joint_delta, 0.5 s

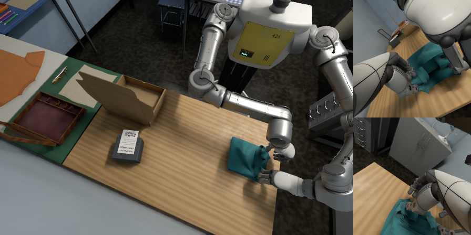R joints 83 18 -71 90 84 -59 -1, 581 197 56, 0 -9 -100, 5 100 -9, 22, tips 15 32 134, 25 70 135, 7 70 135, -11 71 131. L joints 66 48 -49 75 113 -76 -59, 712 184 54, -1 -13 -99, 5 99 -13, 23, tips 15 -31 134, 25 -70 135, 6 -70 135, -11 -71 131. Torso joints 581. Base. Camera 902 -184 812, -41 -13 -90, -33 95 1

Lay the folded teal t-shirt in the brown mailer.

R501524528526510504502509t499496500i500504500m500505500r500504500 L530508494516487479537509t499504500i500496500m500495500r500495500 B500500500
